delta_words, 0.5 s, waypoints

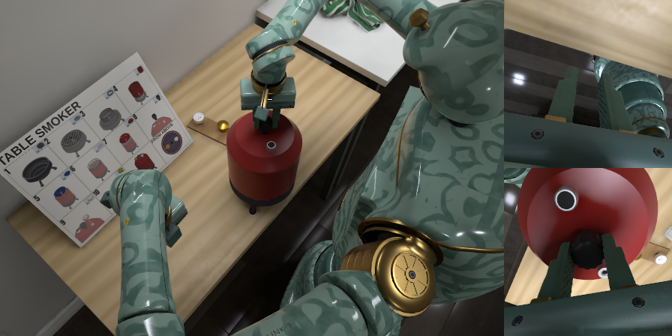R 37 700 541, 0 100 0, -100 0 -6, 30. L -166 739 266, 0 100 -1, 58 1 81, 22. Base. Camera 1812, 1 86 51, 100 -1 0

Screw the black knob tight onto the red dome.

R down 6 tipnear 1 cw 60 close 30 L left 1 B500500500
